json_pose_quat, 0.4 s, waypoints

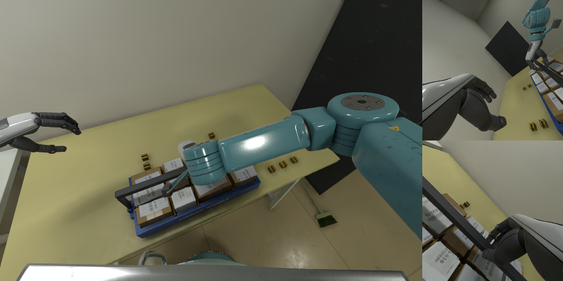R 387 65 147, 5 -4 -100, 91 42 3, 14, tips 16 32 124, 23 60 125, 3 60 126. L 397 381 262, 35 -36 -87, -61 61 -50, 44, tips 15 -17 125, 21 -76 126, 4 -77 126. Base. Head 1 52. Camera 125 1 611, 62 1 -79, 2 -100 0
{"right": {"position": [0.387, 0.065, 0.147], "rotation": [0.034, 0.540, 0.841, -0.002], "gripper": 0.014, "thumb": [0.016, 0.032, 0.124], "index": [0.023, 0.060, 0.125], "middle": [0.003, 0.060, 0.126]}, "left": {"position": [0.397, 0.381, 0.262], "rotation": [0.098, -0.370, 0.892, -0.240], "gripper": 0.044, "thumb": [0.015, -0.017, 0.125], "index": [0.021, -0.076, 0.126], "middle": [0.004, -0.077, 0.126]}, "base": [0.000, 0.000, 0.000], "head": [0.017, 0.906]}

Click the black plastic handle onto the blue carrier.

{"right": {"position": [0.387, 0.065, 0.135], "rotation": [0.031, 0.540, 0.841, -0.004], "gripper": 0.000, "thumb": [0.019, 0.066, 0.108], "index": [0.020, 0.039, 0.115], "middle": [0.004, 0.045, 0.119]}, "left": {"gripper": 0.045, "index": [0.022, -0.076, 0.126]}, "head": [0.015, 0.907]}
